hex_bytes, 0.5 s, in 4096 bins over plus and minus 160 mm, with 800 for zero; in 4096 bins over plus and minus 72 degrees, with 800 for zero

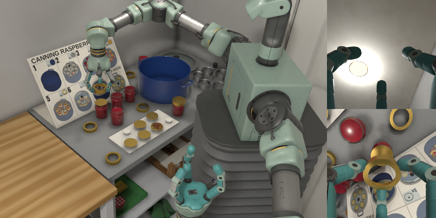R -217 773 1210, 0 100 0, -94 0 35, 52, tips 0 -34 146, 30 18 146, -28 17 146. L 102 532 539, 1 -100 0, -20 0 98, 72, tips 0 44 146, 38 -22 147, -38 -22 147. Base. Camera 926, 3 58 81, 100 -6 0

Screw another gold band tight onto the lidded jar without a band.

7FB7FFA7A800800800BCF8008008008008008008008008008008008008008008007E8800800800800800800800800800800800800
